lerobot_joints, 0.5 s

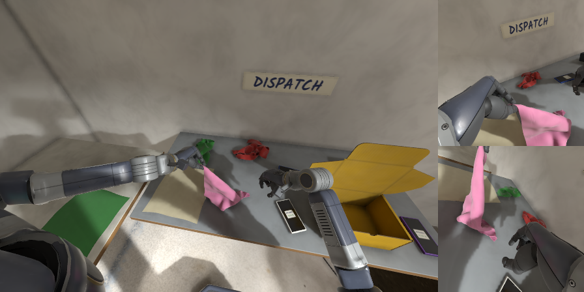R joints 39 30 -52 97 40 -78 -14, 506 -113 108, -2 7 -100, 80 61 2, 17, tips 15 24 124, 15 69 125, 6 43 74, -10 40 66, -21 39 60. L joints 68 87 -110 114 29 -23 88, 510 152 209, 23 -46 -85, -95 6 -29, 0, tips 14 -39 125, 16 -53 126, 7 -45 63, -10 -43 56, -22 -42 51. Torso joints 617. Base. Head 10 42. Camera 116 16 685, 73 13 -67, 17 -98 0
{"right_j1.pos": 38.6, "right_j2.pos": 30.5, "right_j3.pos": -52.1, "right_j4.pos": 96.6, "right_j5.pos": 39.6, "right_j6.pos": -77.8, "right_j7.pos": -14.0, "right_grip.pos": 17, "right_thumb_x.pos": 14.9, "right_thumb_y.pos": 24.3, "right_thumb_z.pos": 124.4, "right_index_x.pos": 15.4, "right_index_y.pos": 69.0, "right_index_z.pos": 125.0, "right_middle_x.pos": 6.4, "right_middle_y.pos": 43.1, "right_middle_z.pos": 73.7, "right_ring_x.pos": -9.5, "right_ring_y.pos": 40.2, "right_ring_z.pos": 66.0, "right_little_x.pos": -21.3, "right_little_y.pos": 39.2, "right_little_z.pos": 59.5, "left_j1.pos": 67.7, "left_j2.pos": 87.4, "left_j3.pos": -109.7, "left_j4.pos": 113.8, "left_j5.pos": 29.5, "left_j6.pos": -22.8, "left_j7.pos": 87.7, "left_grip.pos": 0, "left_thumb_x.pos": 13.9, "left_thumb_y.pos": -38.9, "left_thumb_z.pos": 125.4, "left_index_x.pos": 16.3, "left_index_y.pos": -52.9, "left_index_z.pos": 126.0, "left_middle_x.pos": 6.5, "left_middle_y.pos": -45.0, "left_middle_z.pos": 62.6, "left_ring_x.pos": -10.4, "left_ring_y.pos": -43.0, "left_ring_z.pos": 55.6, "left_little_x.pos": -21.9, "left_little_y.pos": -41.6, "left_little_z.pos": 50.8, "t1.pos": 616.9, "forward.pos": 0.0, "left.pos": 0.0, "turn_left.pos": 0.0, "pan.pos": 10.0, "tilt.pos": 42.1}

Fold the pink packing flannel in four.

{"right_j1.pos": 37.2, "right_j2.pos": 31.4, "right_j3.pos": -53.7, "right_j4.pos": 96.1, "right_j5.pos": 37.7, "right_j6.pos": -77.3, "right_j7.pos": -15.9, "right_grip.pos": 17, "right_thumb_x.pos": 15.0, "right_thumb_y.pos": 24.3, "right_thumb_z.pos": 124.9, "right_index_x.pos": 15.3, "right_index_y.pos": 69.2, "right_index_z.pos": 125.0, "right_middle_x.pos": 6.3, "right_middle_y.pos": 43.2, "right_middle_z.pos": 74.2, "right_ring_x.pos": -9.5, "right_ring_y.pos": 40.1, "right_ring_z.pos": 65.9, "right_little_x.pos": -21.2, "right_little_y.pos": 38.5, "right_little_z.pos": 59.9, "left_j1.pos": 68.8, "left_j2.pos": 90.3, "left_j3.pos": -115.6, "left_j4.pos": 108.3, "left_j5.pos": 34.2, "left_j6.pos": -10.3, "left_j7.pos": 85.8, "left_grip.pos": 0, "left_thumb_x.pos": 15.6, "left_thumb_y.pos": -53.9, "left_thumb_z.pos": 120.7, "left_index_x.pos": 18.6, "left_index_y.pos": -38.4, "left_index_z.pos": 120.5, "left_middle_x.pos": 6.5, "left_middle_y.pos": -45.0, "left_middle_z.pos": 62.5, "left_ring_x.pos": -10.6, "left_ring_y.pos": -42.7, "left_ring_z.pos": 55.7, "left_little_x.pos": -21.5, "left_little_y.pos": -41.6, "left_little_z.pos": 50.8, "t1.pos": 616.9, "forward.pos": 0.0, "left.pos": 0.0, "turn_left.pos": 0.0, "pan.pos": 10.0, "tilt.pos": 42.1}
